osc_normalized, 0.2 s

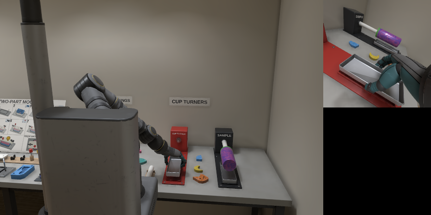R 449 -138 47, 39 -1 -92, -1 -100 0, 54, tips 13 6 105, 18 72 105, 4 73 105. Base. Camera -700 -226 613, 96 12 -25, 12 -99 -1

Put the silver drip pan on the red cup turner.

[0.000, 0.000, 0.000, 0.000, 0.000, 0.000, 0.04, 0.000, 0.000, 0.000, 0.000, 0.000, 0.000, 0.000, 0.000, 0.000, 0.000, 0.000, 0.000]
